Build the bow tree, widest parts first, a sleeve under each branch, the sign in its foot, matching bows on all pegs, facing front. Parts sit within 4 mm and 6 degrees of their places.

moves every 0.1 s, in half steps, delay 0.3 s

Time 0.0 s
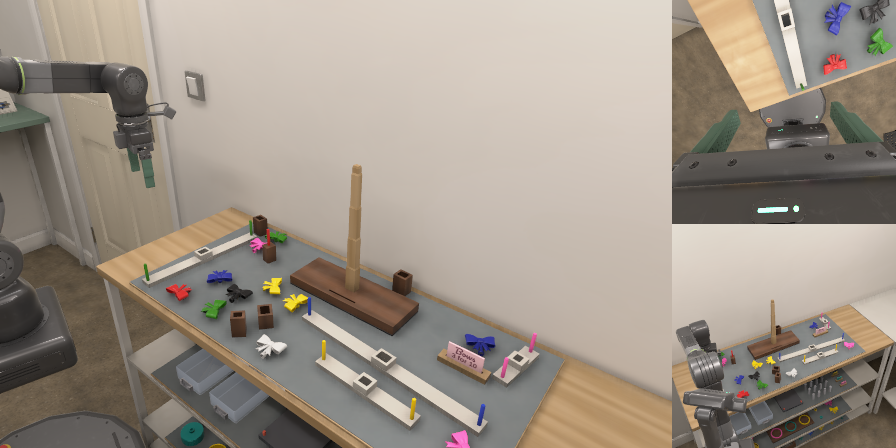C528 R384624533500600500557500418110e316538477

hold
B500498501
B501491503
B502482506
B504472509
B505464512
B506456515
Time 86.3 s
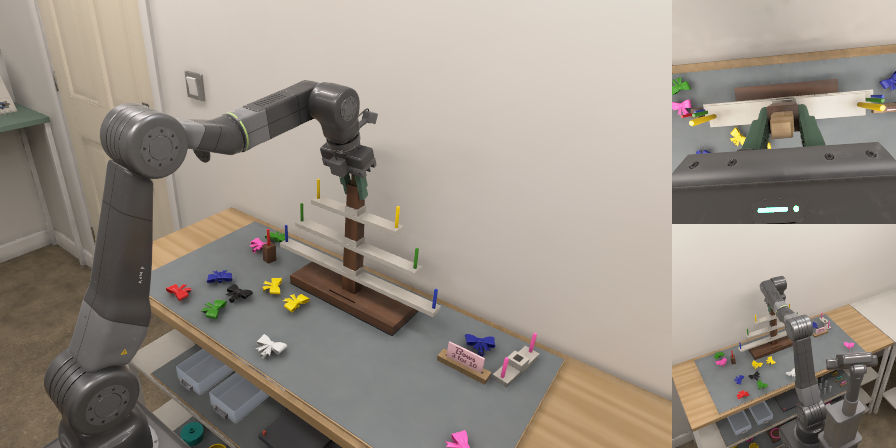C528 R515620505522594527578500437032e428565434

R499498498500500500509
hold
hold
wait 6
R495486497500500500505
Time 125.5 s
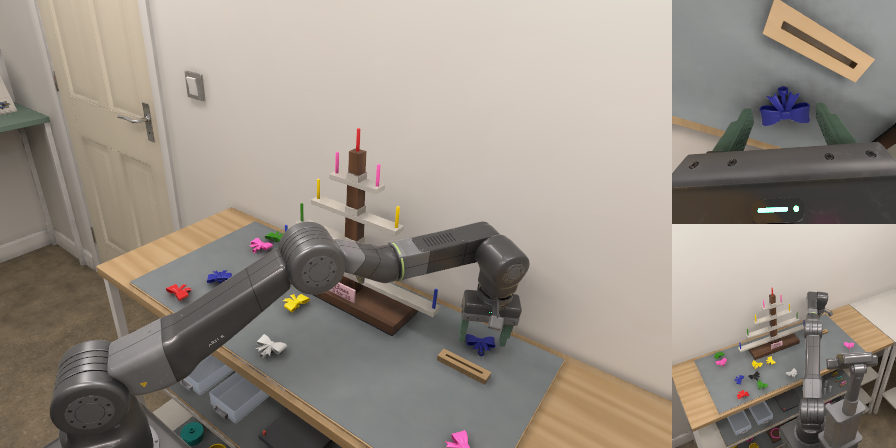C528 R585688459502599516401500515076e492619436

hold
R498498500
R498498500500502500483
hold
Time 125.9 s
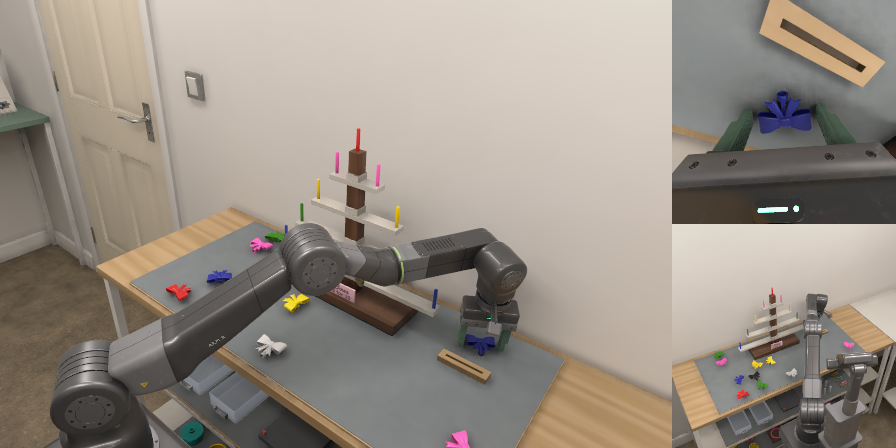C528 R584690460503599516401500515076e492619436

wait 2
R498496500
R498484500500500500494
R498470500
R496456499503498497500
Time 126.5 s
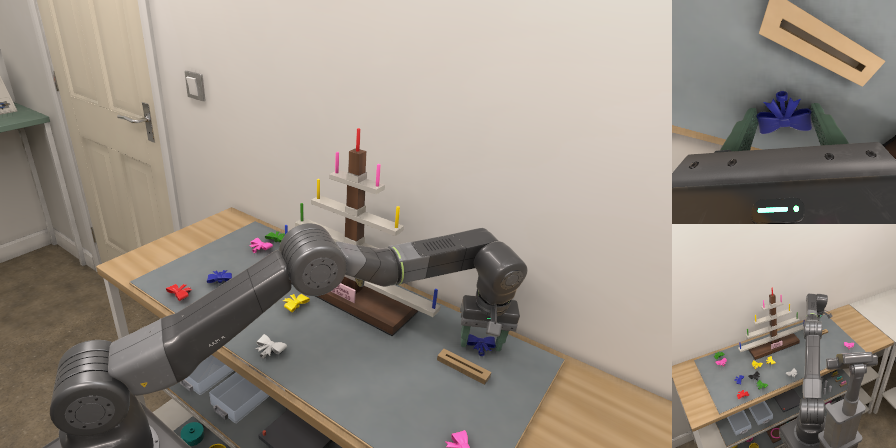C528 R585690460502599516401500515064e492619436

R494444500508496492500
R487428503521492491500
R479418503537488493500
R466416504553482495500
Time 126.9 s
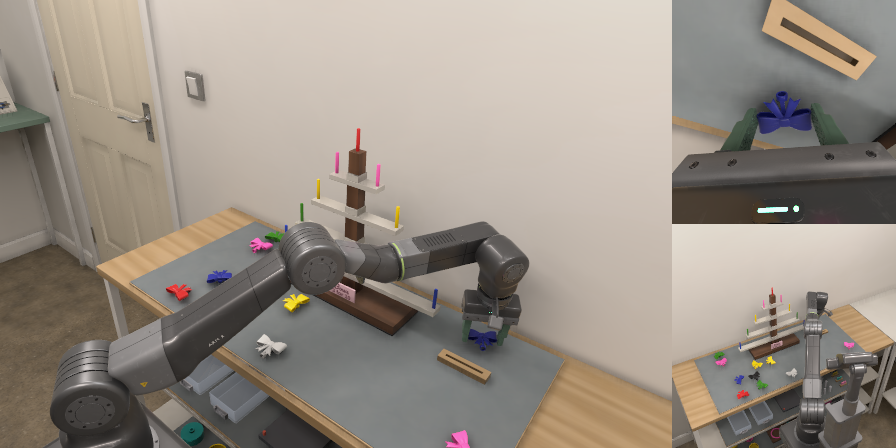C528 R585684460504598518401501514064e490615435

R456420503564480493500
R448428503570482491500
R447436505575488488500
R447444505576496486500
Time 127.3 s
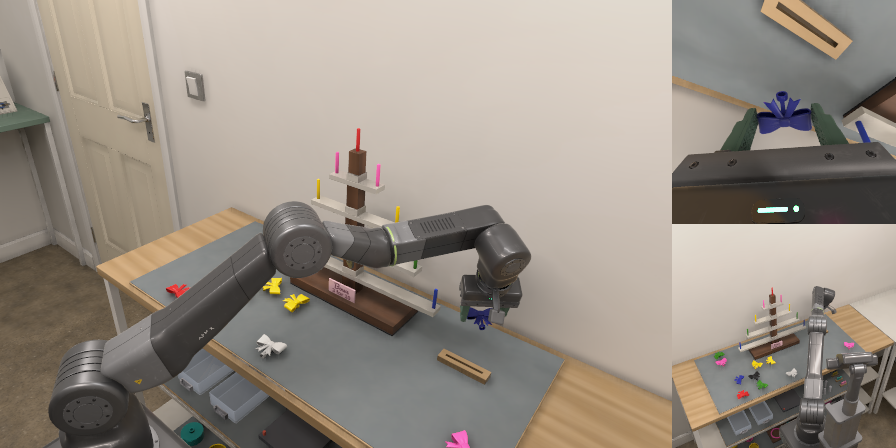C528 R579667461506588546400504505064e483599423

R450450504573506488500
R451456504571516487500
R453462505567524488500
R457470506562532491500
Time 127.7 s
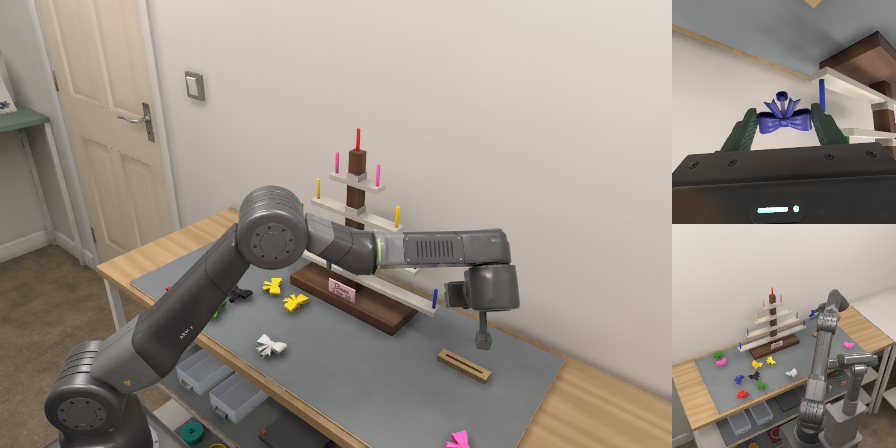C528 R569655461509552585401512503064e475588410

R463476509555538493500
R471486515547544495500
R481496520538544497500
R492510525527538499500
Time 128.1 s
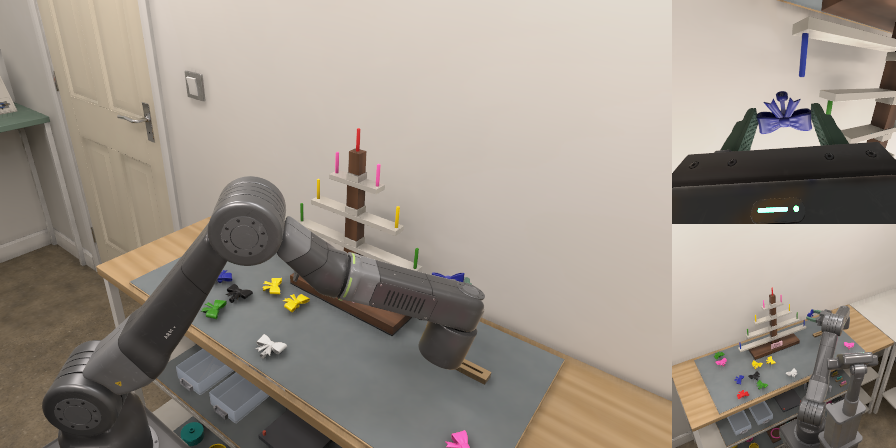C528 R560648463530507595405512529064e469582405

R502518525518528501500
R506520518510518502500
R504516509503508503500
R501508504
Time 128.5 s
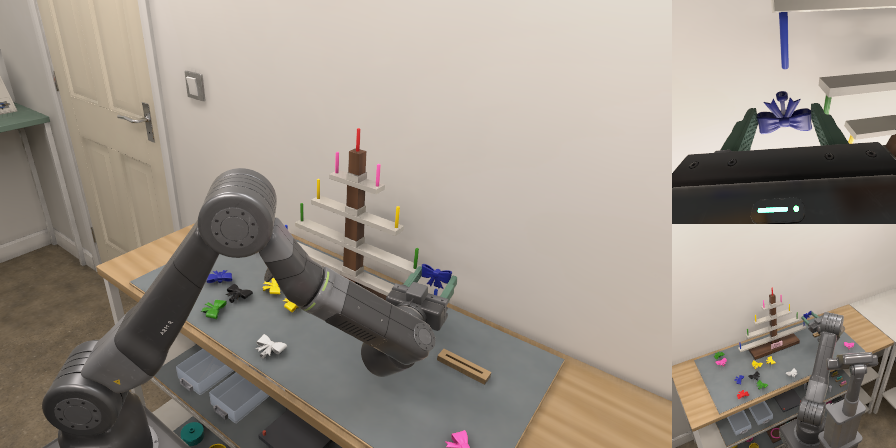C528 R557648467556484581418503557064e469583408

hold
hold
hold
hold
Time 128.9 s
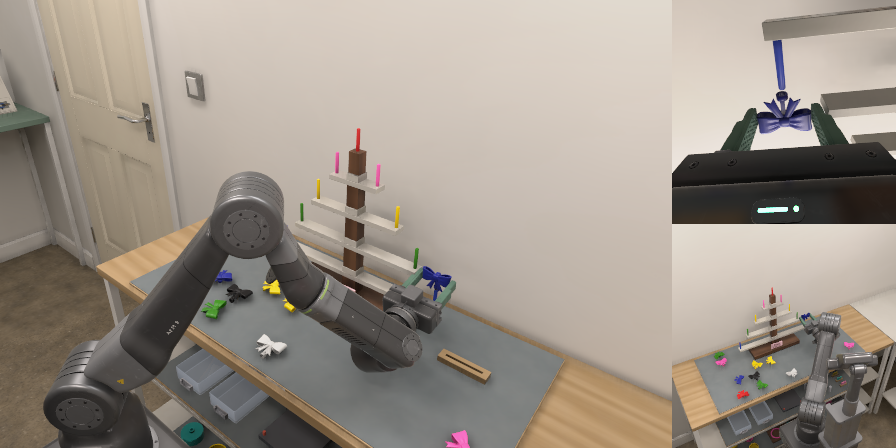C528 R558651469561483577422500562064e471584410

R496498499
R496498501
R496496501
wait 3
R498498500502500500500
